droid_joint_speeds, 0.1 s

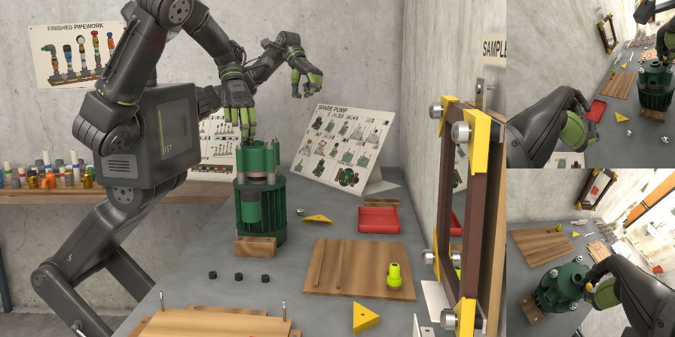R joints 147 -1 -105 110 124 -96 151, 300 1 284, 0 0 -100, 55 -83 0, 10, tips 15 32 124, 25 56 126, 6 58 126, -10 43 56, -22 42 51. L joints 117 86 -82 114 119 -75 4, 370 296 338, 0 -26 -97, -82 55 -15, 8, tips 18 -30 106, 18 -64 108, 6 -44 74, -10 -40 66, -22 -39 60. Torso joints 325. Base. Camera 723 -1034 487, -36 90 -25, 93 36 -5

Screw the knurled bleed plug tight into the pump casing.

[-0.14, 0.04, 0.11, -0.02, -0.02, -0.14, 0.20, 1.00, -0.006, -0.058, 0.014, 0.011, 0.036, 0.010, 0.001, 0.028, 0.011, 0.000, 0.000, 0.000, 0.000, 0.000, 0.000, 0.01, 0.00, 0.01, 0.01, 0.00, -0.01, 0.02, 0.91, 0.000, 0.000, 0.000, 0.000, 0.000, 0.000, 0.000, 0.000, 0.000, 0.000, 0.000, 0.000, 0.000, 0.000, 0.000, -0.002, 0.000, 0.000, 0.00]
